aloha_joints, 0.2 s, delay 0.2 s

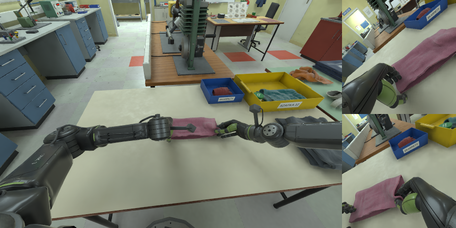R joints 110 43 -146 105 153 7 32, 521 -127 47, -1 83 -56, 92 -21 -32, 0, tips 16 44 122, 21 58 125, 4 57 124, -12 54 122, -28 56 109. L joints 58 33 -74 117 24 -92 84, 478 88 25, 8 -4 -100, -99 -15 -7, 42, tips 15 -18 125, 21 -75 126, 4 -75 125, -13 -76 122, -28 -78 109. Torso joints 336. Base. Head 10 44. Camera 103 13 529, 71 12 -70, 17 -98 0
[1.014, 0.577, -1.294, 2.040, 0.419, -1.612, 1.459, 0.44, 0.015, -0.018, 0.125, 0.021, -0.075, 0.126, 0.004, -0.075, 0.125, -0.013, -0.076, 0.122, -0.028, -0.078, 0.109, 1.924, 0.748, -2.555, 1.825, 2.678, 0.119, 0.555, 0.00, 0.016, 0.044, 0.122, 0.021, 0.058, 0.125, 0.004, 0.057, 0.124, -0.012, 0.054, 0.122, -0.028, 0.056, 0.109, 0.336, 0.000, 0.000, 0.000, 0.174, 0.768]

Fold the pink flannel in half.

[1.014, 0.577, -1.295, 2.039, 0.418, -1.612, 1.459, 0.44, 0.015, -0.018, 0.125, 0.021, -0.075, 0.126, 0.004, -0.075, 0.125, -0.013, -0.076, 0.122, -0.028, -0.078, 0.109, 1.936, 0.747, -2.568, 1.844, 2.683, 0.131, 0.554, 0.24, 0.015, 0.027, 0.125, 0.021, 0.066, 0.125, 0.004, 0.065, 0.125, -0.012, 0.066, 0.122, -0.028, 0.068, 0.109, 0.336, 0.000, 0.000, 0.000, 0.176, 0.768]
